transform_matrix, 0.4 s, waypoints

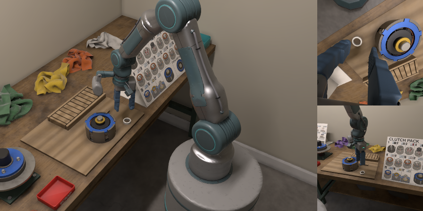R 500 44 114, 4 10 -99, 48 87 10, 46. Base. Camera -407 745 1108, 52 -55 -65, -69 -72 5
matrix: -0.874 0.484 0.040 0.500 0.485 0.869 0.098 0.044 0.012 0.105 -0.994 0.114; gripper: 0.046
base: 0.000 0.000 0.000

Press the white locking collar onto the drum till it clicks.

matrix: -0.913 0.406 0.039 0.495 0.408 0.907 0.101 0.023 0.006 0.109 -0.994 0.059
